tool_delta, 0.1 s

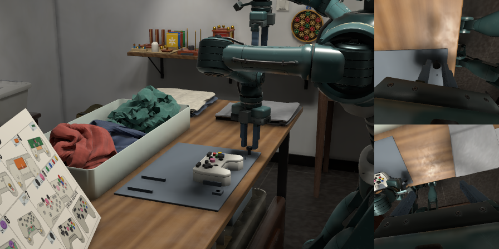R 238 251 1707, 0 100 0, 37 0 93, 110. L 187 511 1488, 0 100 0, 80 0 -59, 28. Base. Camera 1381, 0 29 96, 100 1 0

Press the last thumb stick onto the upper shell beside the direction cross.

R500500500 L500500503 B500500500
